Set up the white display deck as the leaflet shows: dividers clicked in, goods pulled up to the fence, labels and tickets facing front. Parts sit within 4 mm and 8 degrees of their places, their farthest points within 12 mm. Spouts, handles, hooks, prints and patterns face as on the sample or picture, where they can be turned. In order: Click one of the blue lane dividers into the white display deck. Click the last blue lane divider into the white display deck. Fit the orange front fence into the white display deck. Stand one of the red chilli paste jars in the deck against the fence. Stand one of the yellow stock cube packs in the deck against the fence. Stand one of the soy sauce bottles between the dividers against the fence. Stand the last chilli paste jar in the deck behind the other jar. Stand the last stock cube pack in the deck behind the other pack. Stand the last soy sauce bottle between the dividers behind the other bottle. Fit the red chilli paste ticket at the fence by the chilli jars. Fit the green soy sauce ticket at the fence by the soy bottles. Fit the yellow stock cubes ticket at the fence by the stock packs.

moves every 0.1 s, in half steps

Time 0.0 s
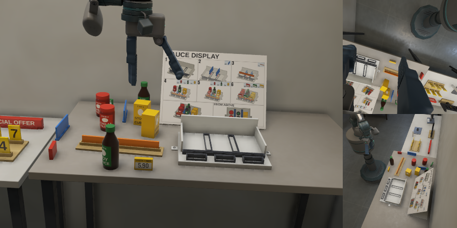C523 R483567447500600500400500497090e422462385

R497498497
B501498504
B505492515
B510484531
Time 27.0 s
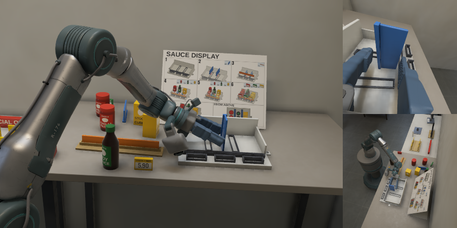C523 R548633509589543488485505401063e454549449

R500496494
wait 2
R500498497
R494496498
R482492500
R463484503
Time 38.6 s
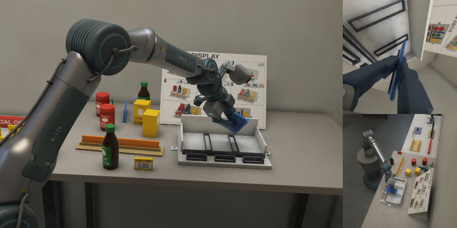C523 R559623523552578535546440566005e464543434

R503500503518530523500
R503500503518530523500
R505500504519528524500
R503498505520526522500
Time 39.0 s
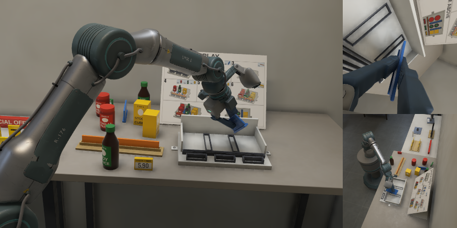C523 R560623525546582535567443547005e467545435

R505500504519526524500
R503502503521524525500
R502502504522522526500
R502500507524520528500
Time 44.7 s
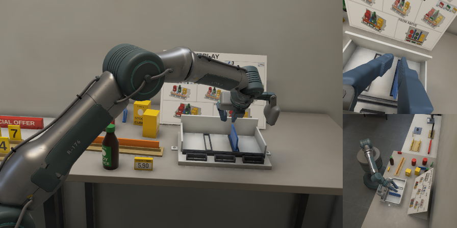C523 R555620535501571570600499499017e481554433

R405468551494498495500
R405472551494498495500
R405474551494500495500
R405476551492500494500
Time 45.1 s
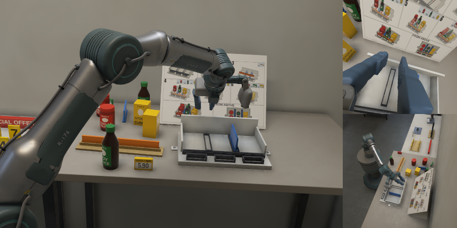C523 R536615546503574567600496500030e469547436

R404480550492498494500
R404480550493498496500
R404482550493498496500
R405484551494498495500
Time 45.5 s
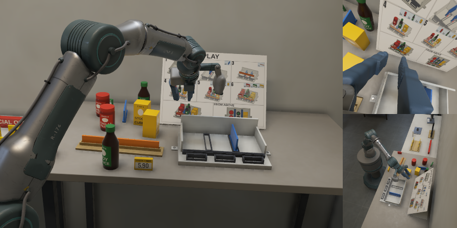C523 R517612556506578562600492501030e459544440

R404486552494498495500
R402490551493498496500
R402492551493498496500
R402498551494498495500
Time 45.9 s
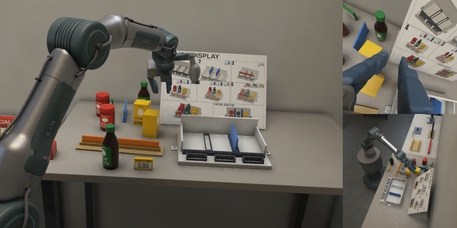C523 R498610567508581558599489503030e451544445

R405502551494500495500
R405508551494500495500
R405514551494498498500
R406528549494498498500
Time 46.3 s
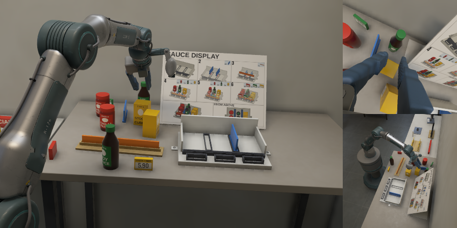C523 R479612578510583555599486504030e443547453

R415540546495498496500
R431556536495498496500
R451564524
R471558512498500499500
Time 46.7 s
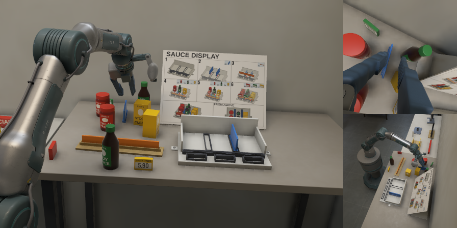C523 R465621586512585552598483505030e437553460

R486544504
R494522498
R500508497
R500496497
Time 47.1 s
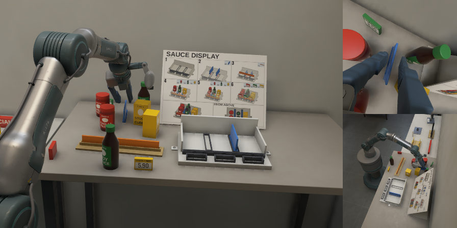C523 R462629587512585551598483505030e437555462

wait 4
R501496496
hold
hold
hold
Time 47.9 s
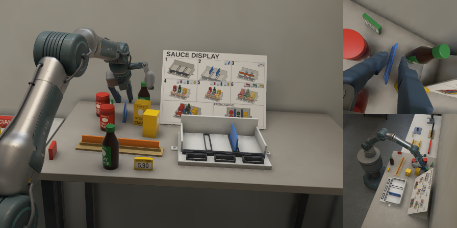C523 R463629587512585551598483505030e437555462

R498510499
R499526502
R495538503
R492538504500500500489
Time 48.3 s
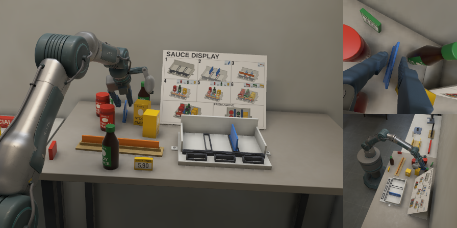C523 R462635588512585551598483505030e437557463

R489528501
R490518499
R493506499
hold
